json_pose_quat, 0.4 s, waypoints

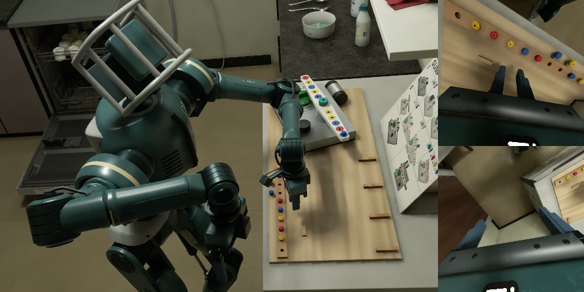R 382 -292 338, 0 0 -100, 0 100 0, 110. L 398 102 73, 0 0 -100, -52 85 1, 23. Base. Camera 709 -885 1236, -35 66 -66, 92 36 -13
{"right": {"position": [0.382, -0.292, 0.338], "rotation": [0.000, 0.000, -1.000, 0.000], "gripper": 0.110}, "left": {"position": [0.398, 0.102, 0.073], "rotation": [0.001, 0.272, -0.962, -0.002], "gripper": 0.023}, "base": [0.000, 0.000, 0.000]}

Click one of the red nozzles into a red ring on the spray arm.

{"left": {"position": [0.377, 0.035, 0.053], "rotation": [0.002, 0.264, -0.964, -0.002]}}
